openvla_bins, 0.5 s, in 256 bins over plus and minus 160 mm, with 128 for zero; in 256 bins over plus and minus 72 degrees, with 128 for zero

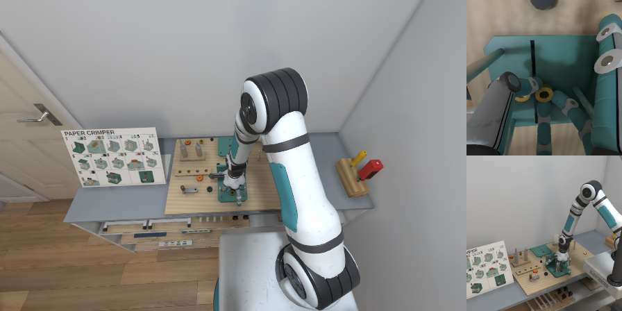R -4 152 955, -7 52 85, 78 -50 37, 19, tips 0 -18 146, 96 -31 142, 11 14 146, -10 14 147, -89 -29 145. Base. Camera 905, 0 -59 -81

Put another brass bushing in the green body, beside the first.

128 128 128 128 128 128 38 128 120 131 128 128 128 133 134 131 124 134 131 128 128 128 128 128 128
